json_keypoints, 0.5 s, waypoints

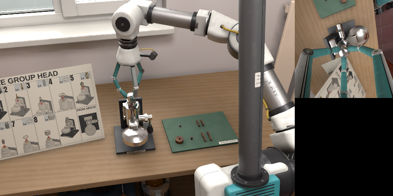R 569 180 218, 0 0 -100, -58 81 0, 21, tips 0 -17 199, 15 8 199, -15 8 199. Base. Camera -351 365 928, 76 -20 -61, -27 -96 -2
{"arm": {"points": [569.1, 179.3, 338.4, 581.0, 163.3, 218.3, 557.3, 196.4, 218.4], "thumb": [0.0, -16.6, 198.6], "index": [14.8, 7.9, 199.1], "middle": [-14.5, 8.4, 199.5]}, "base": [0.0, 0.0, 0.000]}

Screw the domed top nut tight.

{"arm": {"points": [569.0, 180.1, 339.0, 568.8, 167.7, 218.9, 569.6, 193.5, 219.0], "thumb": [0.0, 5.2, 190.7], "index": [-13.7, -6.8, 185.9], "middle": [14.0, -11.2, 185.5]}, "base": [0.0, -0.3, 0.000]}
